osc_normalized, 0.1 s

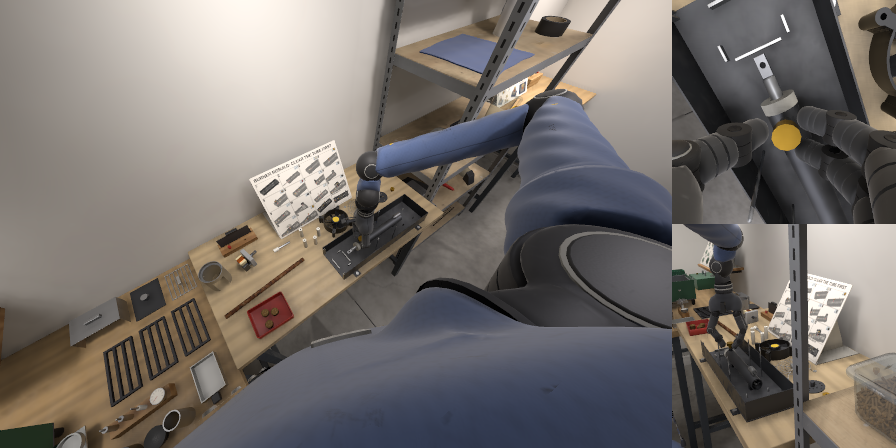R 523 -327 928, 0 0 -100, 97 -24 0, 23, tips 0 -25 177, 15 20 177, -15 21 178. Base. Head -24 55. Camera 122 -38 1726, 52 -23 -82, -41 -91 0

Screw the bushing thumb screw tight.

[0.000, 0.000, 0.000, 0.000, 0.000, 0.000, 0.60, 0.000, 0.000, 0.000, 0.000, 0.004, 0.006, 0.000, 0.000, 0.000, 0.000, 0.000, 0.000, 0.000, 0.000]
